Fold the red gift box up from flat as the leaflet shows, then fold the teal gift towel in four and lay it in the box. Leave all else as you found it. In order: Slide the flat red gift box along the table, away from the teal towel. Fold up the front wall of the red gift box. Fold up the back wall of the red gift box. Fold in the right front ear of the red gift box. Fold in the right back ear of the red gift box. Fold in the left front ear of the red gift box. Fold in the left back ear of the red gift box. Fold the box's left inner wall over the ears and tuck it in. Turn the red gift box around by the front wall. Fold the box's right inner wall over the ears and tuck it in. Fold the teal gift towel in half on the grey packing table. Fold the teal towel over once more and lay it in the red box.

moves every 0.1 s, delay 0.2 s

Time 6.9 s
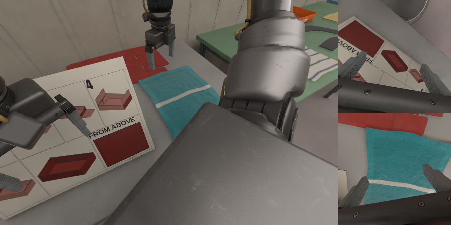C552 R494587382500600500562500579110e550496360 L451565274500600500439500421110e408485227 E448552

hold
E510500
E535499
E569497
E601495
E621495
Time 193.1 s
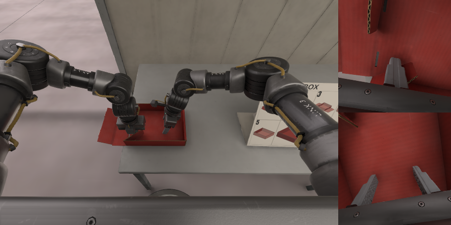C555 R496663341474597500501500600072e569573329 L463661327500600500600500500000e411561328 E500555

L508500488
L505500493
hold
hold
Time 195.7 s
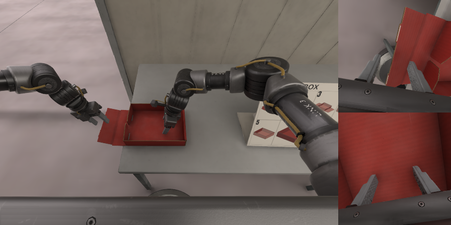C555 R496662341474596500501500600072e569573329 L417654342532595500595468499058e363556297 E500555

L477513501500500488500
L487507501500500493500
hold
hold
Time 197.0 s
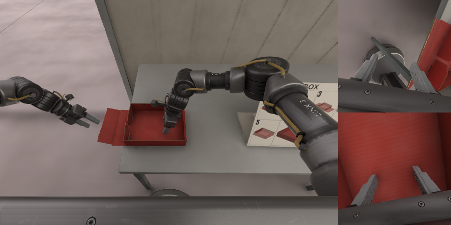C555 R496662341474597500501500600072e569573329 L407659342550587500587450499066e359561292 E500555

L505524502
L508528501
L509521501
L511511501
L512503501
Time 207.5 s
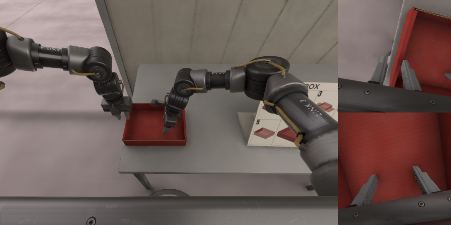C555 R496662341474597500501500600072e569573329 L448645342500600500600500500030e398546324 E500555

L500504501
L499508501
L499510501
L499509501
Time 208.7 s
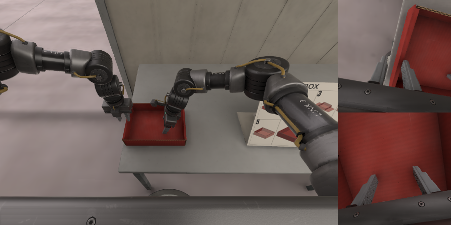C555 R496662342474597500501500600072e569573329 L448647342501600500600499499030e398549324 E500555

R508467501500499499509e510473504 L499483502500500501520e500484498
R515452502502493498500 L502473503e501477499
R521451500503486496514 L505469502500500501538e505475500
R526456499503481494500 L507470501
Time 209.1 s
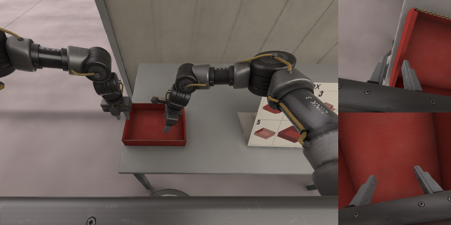C555 R499652341475597500498500600081e573565329 L449642341500600500600500499046e398544322 E500555

R526457501503480493509 L507470503500500500529
R527459502503480493500 L507472504
R526458502503481493509 L506472505500500500527
R526458501503481493500e508452495 L507472504
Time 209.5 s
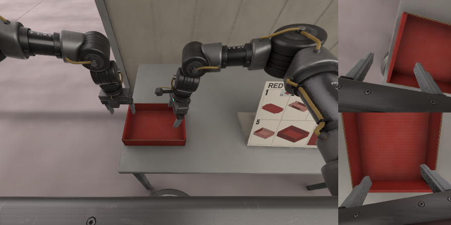C555 R508636341483599499473496596100e577550330 L451631343500600500600500500090e399536322 E500555

R525460500503482494500e506450493 L507473502
R517473500502487495500e503464494 L504482501
R507489500e501485497
L500500501
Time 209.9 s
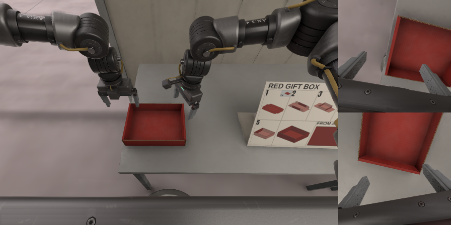C555 R517621342491600500452495588110e580533328 L453622344500600500600500500110e401530322 E500555

hold
hold
L500500499
hold
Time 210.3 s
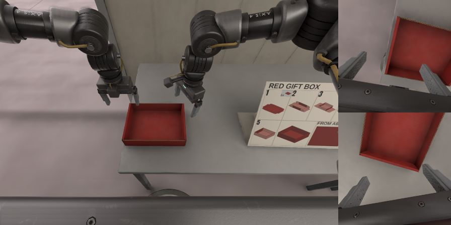C555 R518621342492600500451496587110e579532328 L453621344500600500600500500110e401529321 E500555

R500500499 L499500498
L499500498
hold
hold
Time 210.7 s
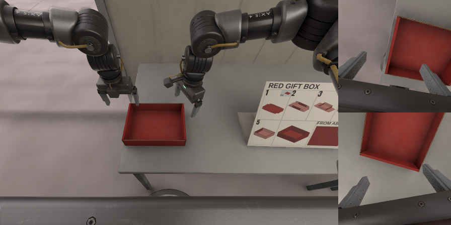C555 R518621341492600500451496587110e579532328 L453621343500600500600500500110e401530321 E500555

hold
R500498500 L500498500
R500494500e501494500 L500494500e500493500
R500487500e501487500 L500487500e500486500
R500479500e501480500 L500479499e500479500
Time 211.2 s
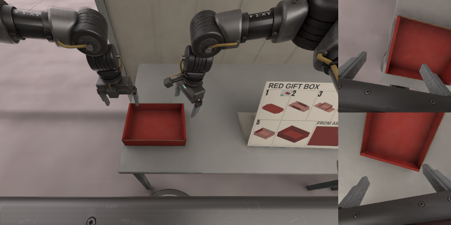C555 R518620341492600500451496587110e579532328 L453620343500600500600500500110e401529321 E500555

R500474499e501475499 L500474499e499475499
R500473499e501475499 L500473499e499475499
R500475499e501476499 L500475500e500477500
R500477500e501478500 L500477500e500478500
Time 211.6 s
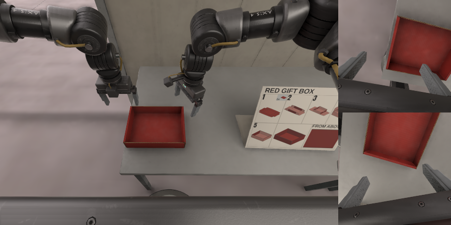C555 R517619342492600500451496587110e579531328 L453619343500600500600500500110e401528321 E500555

R500479501e501478500 L500479501e500479500
R500480500e501480500 L500480500e500480500
R500480500e501480500 L501480500e500480500
R500480499e501480500 L501480499e500480500
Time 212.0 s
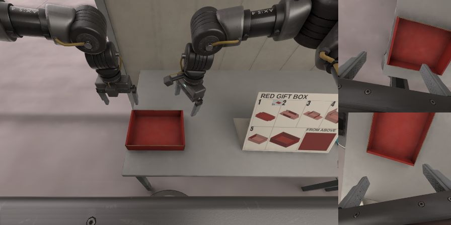C555 R518619342492600500451496587110e580532327 L453619343500600500600500500110e401529321 E500555

R500481500e501480500 L500480500e500480500
R500481500e501480500 L500481500e500480500
R500481500e501481500 L500481500e500481500
R500482500e501482500 L500482500e500482500
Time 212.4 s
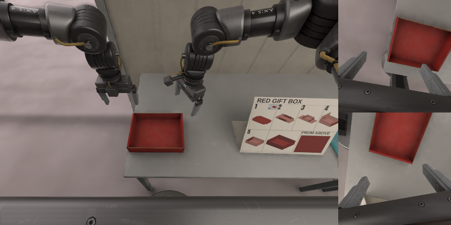C555 R518619342492600500451496587110e580531328 L453619343500600500600500500110e401528321 E500555

R500483499e501482500 L500482500e499483500
R500483500e501482500 L500482500e499482500
R500482500e501482500 L500482500e500482500
R500482500e501482500 L500483500e500482500
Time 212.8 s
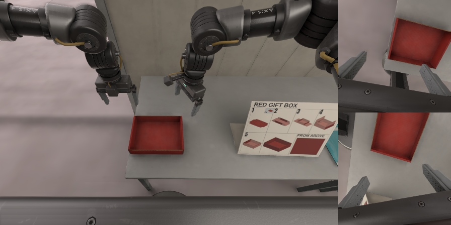C555 R518619341492600500451496587110e580532327 L453619343500600500600500500110e401529321 E500555

R500482499e501482500 L500483500e500482501
R500486500e500483501 L500486499e500483502
R500491500 L500491499
hold
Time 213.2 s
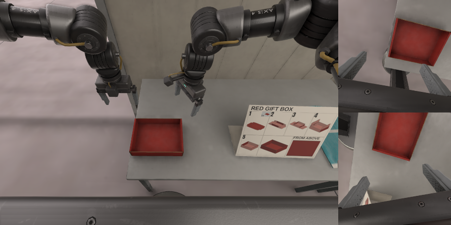C555 R518619341492600500451496587110e580532327 L453619343500600500600500500110e401529321 E500555

L500500500
hold
hold
hold
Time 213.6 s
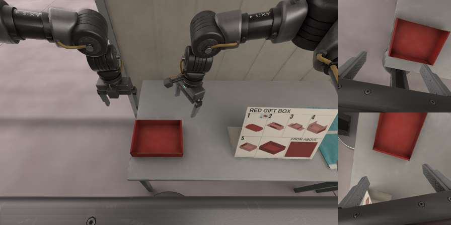C555 R518621341492600500451496587110e579532328 L453621343500600500600500500110e401529321 E500555

B500500499
B500500495
B500500489
B500500481
B500500473
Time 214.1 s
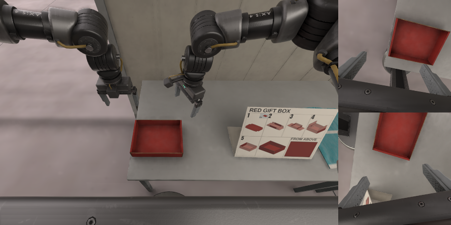C555 R518621342492600500451496587110e580532327 L453621343500600500600500500110e402529322 E500555

R502500500 L502499500500501500500 B500500466
B500500460
R502500499 L502500500 B500500453
L501500500 B500500447
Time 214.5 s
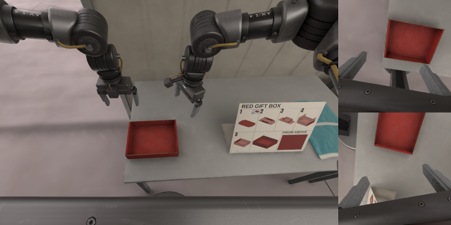C555 R518621342492600500451496587110e581532326 L453621343500600500600500499110e403529323 E500555

B500500441
B500500435
B500500430
L502499500 B500500427
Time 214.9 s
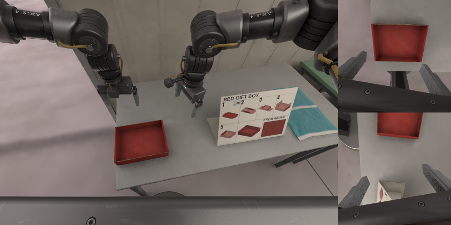C555 R518621341492600500451496587110e583532326 L453621343500600500600500499110e404529324 E500555

B500500423
B500500419
B500500417
R501499500 B500500413
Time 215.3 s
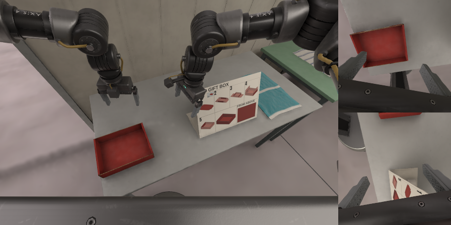C555 R518621341492600500451496587110e580532328 L454621344500600500600500499110e402529321 E500555

B500500412
B500500411
R501500499 B500500411
B500500411
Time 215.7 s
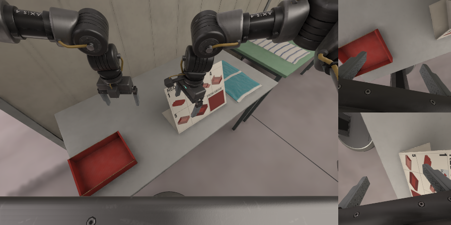C555 R518621341492600500451496587110e583532325 L454621343500600500600500499110e405529325 E500555

R500500499500501500500 B500500412
B500500413
B500500415
R500499499 B500500418
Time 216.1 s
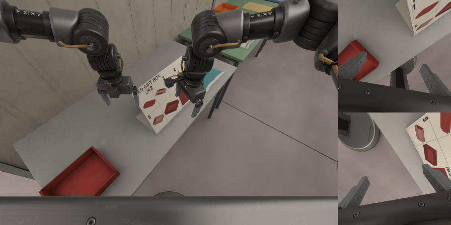C555 R518621341492600500451496587110e583532325 L454621343500600500600500499110e405529325 E500555

B500500422
B500500425
R499500499 B500500430
L499500499 B500500435
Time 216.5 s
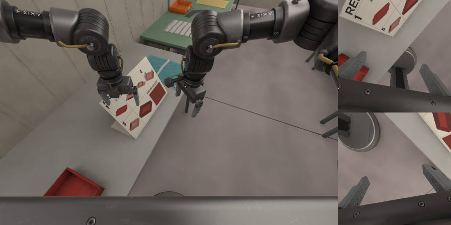C555 R518621341492600500452496587110e583532325 L453621343500600500600500499110e404529324 E500555

B500500441
B500500446
B500500452
R499499500 B500500459
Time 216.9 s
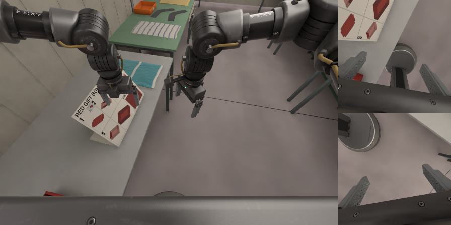C555 R518621341492600500452496587110e582532326 L453621343500600500600500499110e403529323 E500555

B500500466
R498499500 B500500472
R498500499500499500500 L498500499 B500500479
B500500487
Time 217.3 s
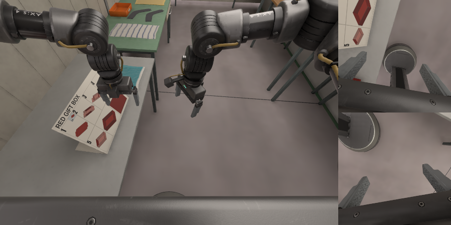C555 R518621342492600500452496587110e580532327 L453621343500600500600500499110e402529322 E500555

B500500494
R499500500
hold
hold
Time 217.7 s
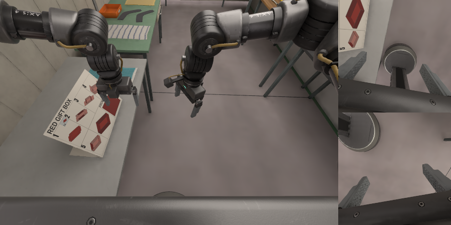C555 R518621341491600500451496587110e579532328 L453621343500600500600500499110e401529321 E500555

hold
hold
hold
B503500500
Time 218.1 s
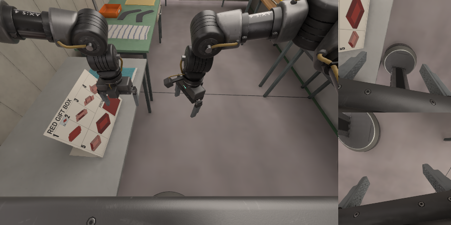C555 R518621341492600500451496587110e580532328 L453621343500600500600500499110e401529321 E500555

B507500500
B512500500
B516500499
B520500499
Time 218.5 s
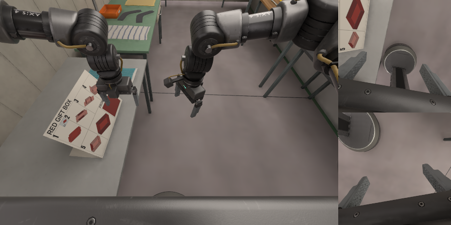C555 R518621342492600500451496587110e580532328 L453621344500600500600500499110e401529322 E500555

B524500499
B528500500
B532500499
B536500499
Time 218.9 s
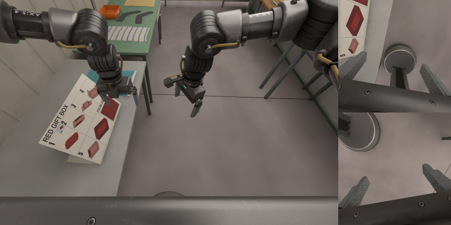C555 R518621342492600500451496587110e579532328 L453621343500600500600500499110e401529322 E500555

B539500499
B543500500
B546500499
B550500499
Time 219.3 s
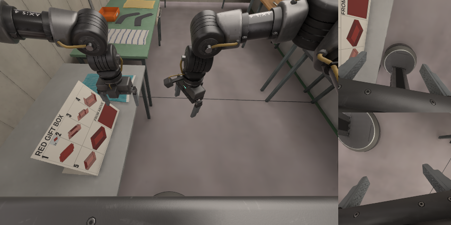C555 R518621342492600500451496587110e580532326 L453621343500600500600500499110e401529320 E500555

B552500499
B555500499
B559500499
B561500499
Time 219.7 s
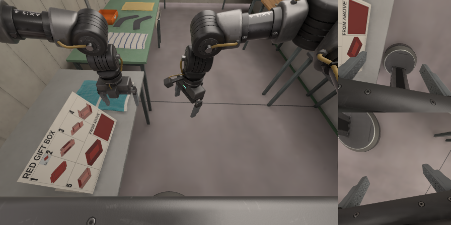C555 R518621342492600500451496587110e580532328 L453621343500600500600500499110e401529322 E500555

B563500499
B565500499
B568500499
B569500498
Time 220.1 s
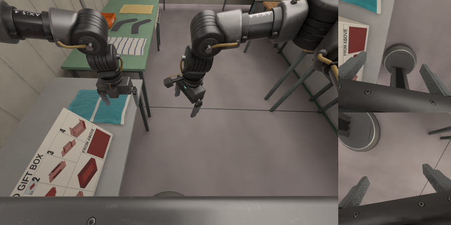C555 R518621342492600500451496587110e580532328 L453621343500600500600500499110e401529322 E500555

B571500498
B572500498
B574500499
B575500499
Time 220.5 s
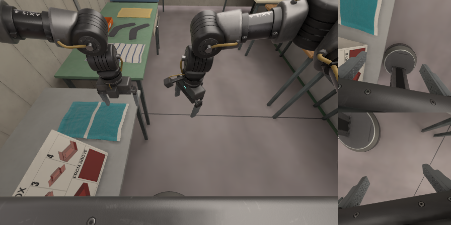C555 R518621342492600500451496587110e580532328 L453621343500600500600500499110e401529321 E500555

B574500499
B574500498
B576500498
B575500498
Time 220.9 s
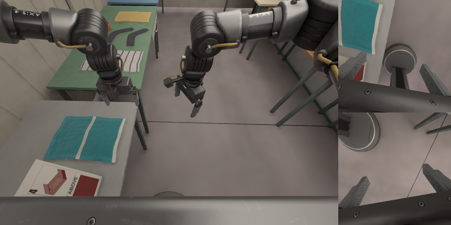C555 R518621341492600500451496587110e580532324 L453621343500600500600500499110e401529317 E500555

B575500499
B574500499
B574500499
B573500498
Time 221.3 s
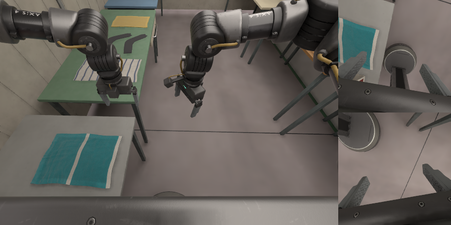C555 R518621341492600500451496587110e579532328 L453621343500600500600500499110e401529321 E500555

B571500498
B570500498
B567500499
B566500499
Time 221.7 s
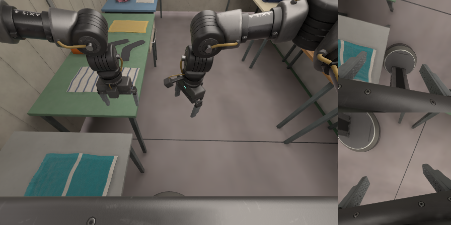C555 R518621341492600500451496587110e580532324 L453621343500600500600500499110e401529318 E500555

B564500499
B561500499
B558500499
B556500499
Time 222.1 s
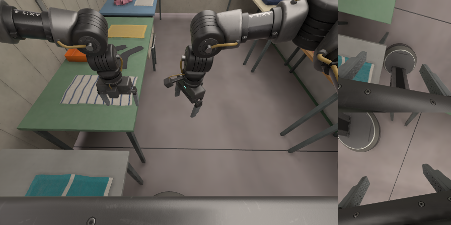C555 R518621341492600499451496587110e580532327 L453621343500600500600500499110e401529321 E500555

B554500499
B550500499
B546500499
B543500499
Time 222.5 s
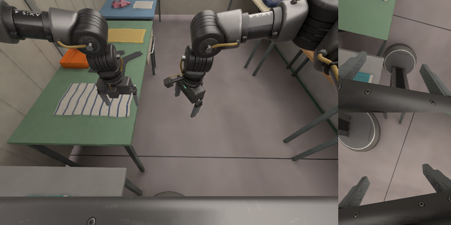C555 R518621341492600500451496587110e580532328 L453621343500600500600500499110e401529321 E500555

B540500499
B537500499
B532500499
B529500500
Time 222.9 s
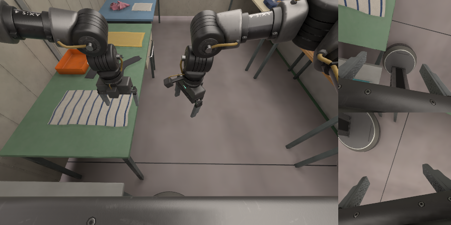C555 R518621341492600500451496587110e580532327 L453621343500600500600500499110e401529321 E500555

B524500500
B521500500
B516500500
B512500500
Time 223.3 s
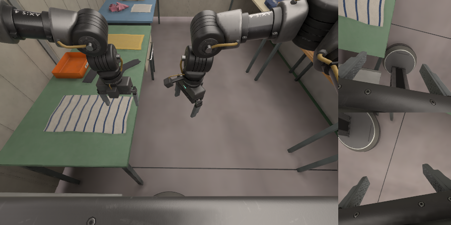C555 R518621341492600499451496587110e580532327 L453621343500600500600500499110e401529321 E500555

B508500500
hold
B501500503
B500500509
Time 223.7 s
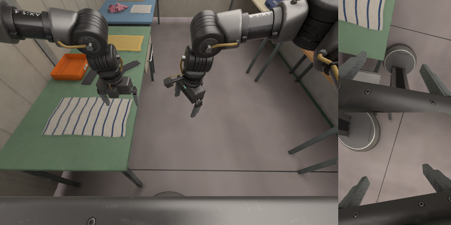C555 R518621341492600499451496587110e580532327 L453621343500600500600500499110e401529321 E500555

B500500517
B500500524
B500500531
R498500500 L498500500 B500500538
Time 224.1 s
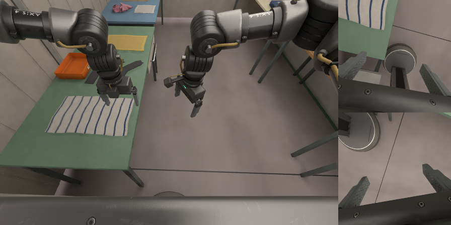C555 R517621342491600500451496587110e579532328 L453621343500600500600500499110e401529322 E500555

B500500544
B500500550
B500500557
R499500500 L499500499 B500500562
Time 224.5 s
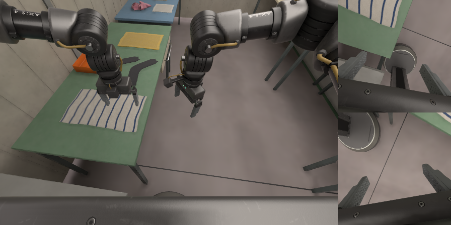C555 R517621341491600500451496587110e579532328 L453621343500600500600500499110e401529321 E500555

B500500567
B500500572
B499500576
B499500580
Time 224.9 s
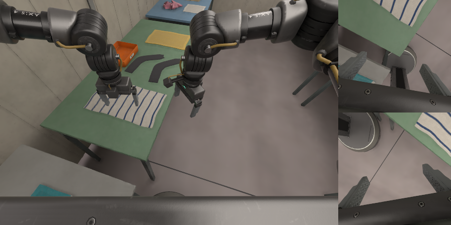C555 R517621341492600500451496587110e579532328 L453621343500600500600500499110e400529321 E500555

B500500583
R499499499 B500500586
L499500500 B500500586
B500500588
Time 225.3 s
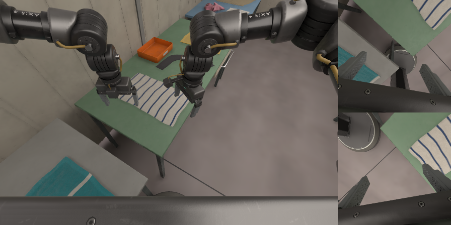C555 R517621342492600500451496587110e579532328 L453621343500600500600500499110e401529321 E500555

B500500589
B500500590
B500500590
B500500588
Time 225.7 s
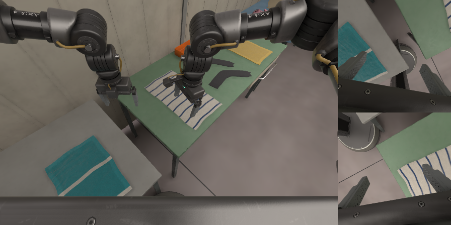C555 R517621342492600499451496587110e579532328 L453621343500600500600500499110e400529321 E500555

B500500585
B500500582
B500500580
B500500577
